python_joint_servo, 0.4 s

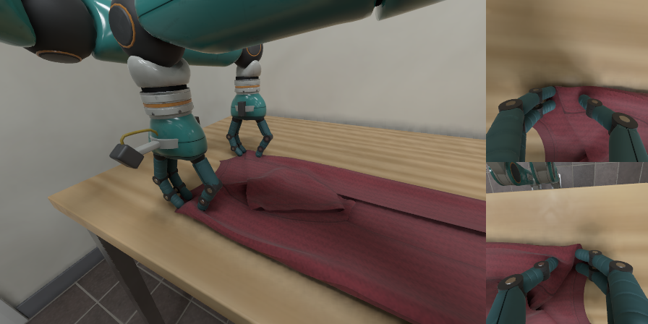R joints 103 -7 -81 62 82 -84 0, 357 219 18, 2 -5 -100, -1 100 -5, 25, tips 0 -22 144, 12 20 145, -12 20 145. L joints 79 47 -58 71 -102 86 -52, 582 210 19, -1 -6 -100, 1 -100 6, 34, tips 0 26 146, 12 -25 147, -12 -25 146. Torso joints 449. Base. Head 26 29. Camera 187 39 218, 79 38 -48, 43 -90 0
right.servo_j([1.802, -0.121, -1.417, 1.080, 1.437, -1.461, -0.002])
right.gripper.move(0.025)
right.move_thumb(0.000, -0.022, 0.144)
right.move_index(0.012, 0.020, 0.145)
right.move_middle(-0.012, 0.020, 0.145)
left.servo_j([1.370, 0.823, -1.006, 1.239, -1.778, 1.505, -0.905])
left.gripper.move(0.034)
left.move_thumb(0.000, 0.026, 0.146)
left.move_index(0.012, -0.025, 0.147)
left.move_middle(-0.012, -0.025, 0.146)
torso.move(0.449)
base.move(0.000, 0.000, 0.000)
head.move(0.450, 0.498)

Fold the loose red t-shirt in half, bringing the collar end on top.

right.servo_j([1.797, -0.110, -1.422, 1.097, 1.434, -1.463, 0.005])
right.gripper.move(0.009)
right.move_thumb(0.000, -0.012, 0.142)
right.move_index(0.012, 0.012, 0.144)
right.move_middle(-0.012, 0.012, 0.144)
left.servo_j([1.368, 0.819, -1.007, 1.243, -1.778, 1.501, -0.899])
left.gripper.move(0.000)
left.move_thumb(0.000, 0.002, 0.136)
left.move_index(0.012, -0.006, 0.140)
left.move_middle(-0.012, -0.006, 0.140)
